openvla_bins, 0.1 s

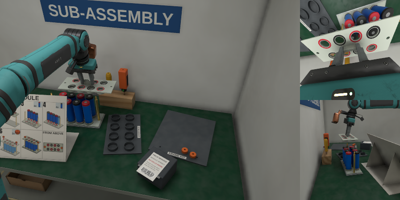R -291 -85 1063, 0 67 74, -99 -9 8, 37. Camera 1587, 2 -82 -58

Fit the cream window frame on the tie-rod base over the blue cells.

115 131 130 128 128 128 63
